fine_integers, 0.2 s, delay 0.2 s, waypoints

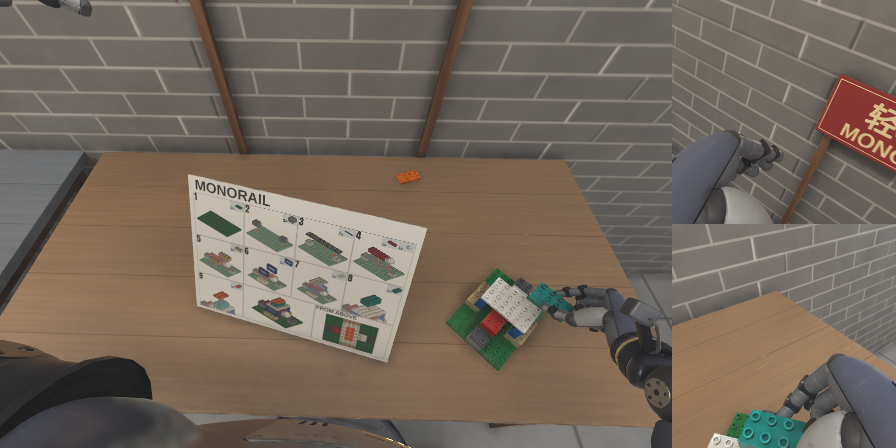R 413 -321 132, 39 50 -77, 78 -63 -1, 15, tips 15 25 124, 15 66 125, 7 45 63, -10 43 56, -22 42 51. L 420 369 560, 73 -39 -56, -52 -85 -8, 96, tips 15 12 123, 21 -106 124, 4 -106 125, -13 -107 122, -28 -104 102. Base. Head 13 55. Camera 120 16 680, 55 12 -82, 22 -98 0
41284,-32076,13237,-24394,-11674,-8706,1504,1513,2515,12427,1489,6561,12509,664,4478,6288,-1039,4299,5581,-2187,4155,5109,42008,36854,55988,25086,-7614,13730,9600,1500,1202,12307,2111,-10565,12424,400,-10618,12530,-1257,-10691,12154,-2815,-10436,10223,0,0,0,2205,9664

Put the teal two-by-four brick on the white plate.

42001,-27541,10348,-24187,-11724,-8740,9,1712,4668,11776,1885,4408,11757,661,4462,6311,-1061,4266,5573,-2093,4014,5242,42006,36862,55985,25076,-7619,13734,9600,1500,1195,12309,2111,-10563,12425,400,-10616,12531,-1257,-10691,12154,-2816,-10435,10223,1,0,-8,2205,9664
